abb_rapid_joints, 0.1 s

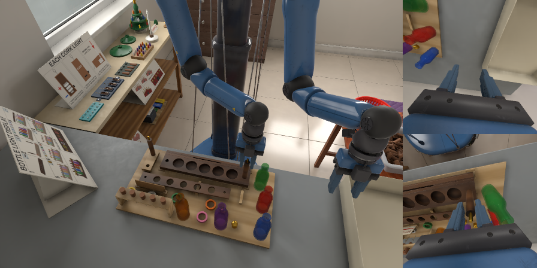R joints -53 19 77 -6 -90 53, 393 163 117, 14 0 -99, 0 100 0, 27. L joints 30 17 102 6 -108 -27, 507 432 242, 20 0 -98, 0 100 0, 50. Torso joints 774. Base. Camera 936 157 855, -65 -20 -74, -26 96 -3
T_ROB_R: MoveAbsJ [-53.3,18.7,76.5,-6.3,-90.4,52.8], vmax, fine, tool0;
T_ROB_R: g_MoveTo 27.0;
T_ROB_L: MoveAbsJ [29.6,16.9,101.6,6.0,-108.0,-27.1], vmax, fine, tool0;
T_ROB_L: g_MoveTo 50.2;
Set_torso [774.2];
Set_base [0.0,0.0,0.0];

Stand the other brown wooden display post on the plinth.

T_ROB_R: MoveAbsJ [-53.7,18.4,84.3,-6.4,-97.9,52.4], vmax, fine, tool0;
T_ROB_R: g_MoveTo 42.0;
Set_base [0.0,0.1,0.0];
